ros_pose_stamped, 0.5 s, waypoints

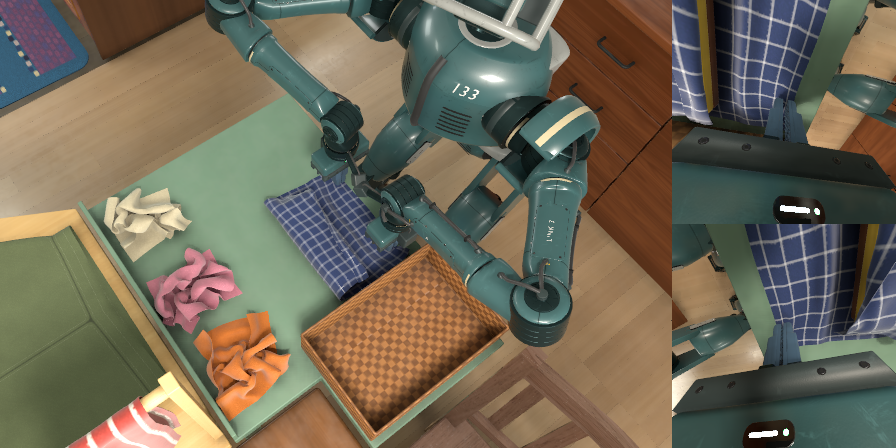R 290 -54 16, -2 1 -100, 100 0 -2, 1. L 295 125 15, -2 0 -100, -100 -1 2, 5. Base. Camera 734 437 1212, -28 -31 -91, -79 61 4
right_pose: {position: {x: 0.2900, y: -0.0539, z: 0.0157}, orientation: {x: -0.709, y: -0.705, z: 0.004, w: 0.007}}
right_gripper: {position: 0.0013}
left_pose: {position: {x: 0.2953, y: 0.1253, z: 0.0151}, orientation: {x: 0.709, y: -0.705, z: -0.006, w: 0.009}}
left_gripper: {position: 0.0053}
base: {forward: 0.0000, left: 0.0000, turn_left: 0.000}

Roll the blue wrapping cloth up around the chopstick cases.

right_pose: {position: {x: 0.2952, y: -0.0543, z: 0.0379}, orientation: {x: -0.708, y: -0.705, z: 0.016, w: 0.020}}
right_gripper: {position: 0.0000}
left_pose: {position: {x: 0.3010, y: 0.1258, z: 0.0374}, orientation: {x: 0.710, y: -0.704, z: -0.020, w: 0.024}}
left_gripper: {position: 0.0008}
base: {forward: -0.0001, left: 0.0000, turn_left: 0.000}
